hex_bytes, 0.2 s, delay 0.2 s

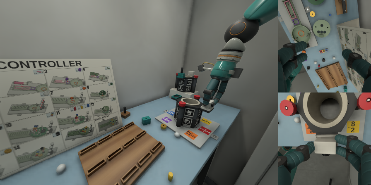R 268 154 324, -17 98 -2, 81 16 56, 32, tips 0 -23 143, 12 26 146, -12 26 145. L -380 0 46, 0 100 0, -28 0 96, 62, tips 0 40 145, 12 -39 146, -12 -39 146. Base. Head -46 20. Camera 292, 0 34 94, 100 0 0

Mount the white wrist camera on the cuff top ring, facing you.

7F57F87FC800800800DCB80080080080080080080080080080080480B80080080080E800800800800800800800800800800800800800800
